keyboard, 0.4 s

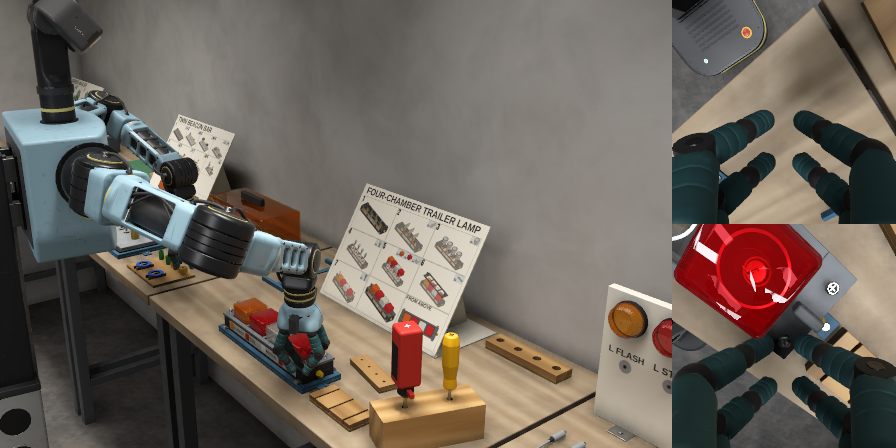R -71 743 1322, 0 100 5, 97 1 -24, 14, tips 18 -15 131, 19 15 131, -19 14 131, -19 -13 131. L -370 695 1736, 0 100 0, 6 0 100, 13, tips 18 14 131, 19 -15 131, -19 -14 131, -19 15 131. Base. Camera 1666, 0 33 94, 100 1 0

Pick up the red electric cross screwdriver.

R> d22 r52 s20 k1 e7 z42 thumb 0 -21 0 index 0 21 0 middle 0 22 0 ring 0 -22 0 L> x1
